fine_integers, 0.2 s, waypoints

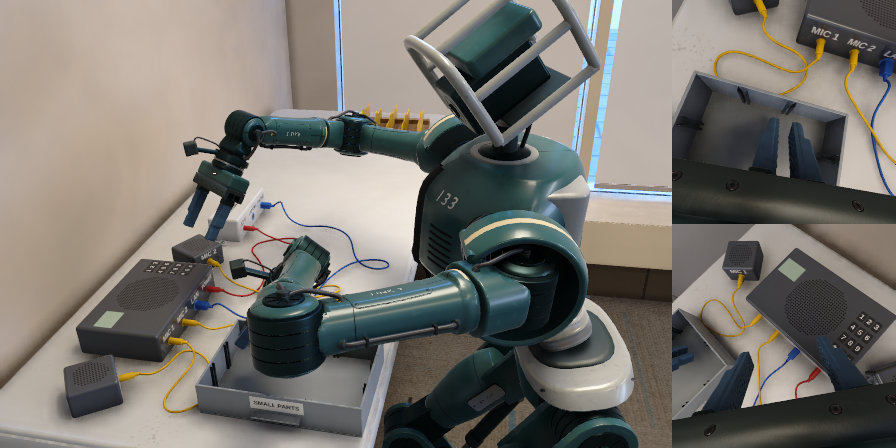R 561 -165 937, 44 40 -81, 68 -73 0, 70. L 460 28 819, 58 -11 -81, -16 -99 1, 12. Base. Camera 247 964 1525, 4 -89 -46, -100 -3 -4
56132,-16511,93672,-25975,-10208,-8529,6966,45991,2842,81877,29198,-2331,9478,1235,0,0,0

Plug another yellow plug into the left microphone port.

56133,-16509,93651,-25973,-10214,-8507,6966,46592,3464,80976,29163,-2456,9466,1182,-1,4,1
